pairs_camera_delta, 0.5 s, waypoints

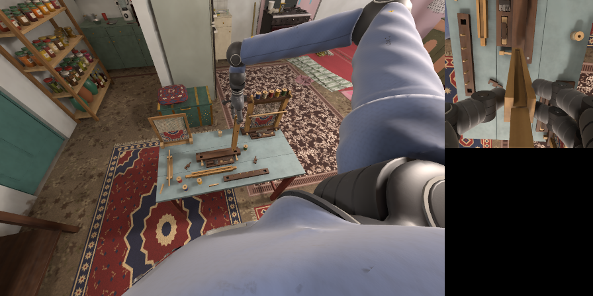R 91 -178 897, 8 57 82, -19 -80 57, 27, tips 0 -25 176, 15 24 178, -15 24 177. Base. Head -23 53. Camera 997, 0 -59 -81

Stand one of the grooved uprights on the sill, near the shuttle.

position x=+7 y=+6 z=+7 rotation rx=+0.0 ry=+0.1 rz=+0.0 grip=-15 thumb thumb_x=+0 thumb_y=+13 thumb_z=-5 index index_x=+0 index_y=-11 index_z=-3 middle middle_x=+0 middle_y=-9 middle_z=-3 | base forward=+0 left=+0 turn_left=+0.0 | head pan=+0.1 tilt=+0.0
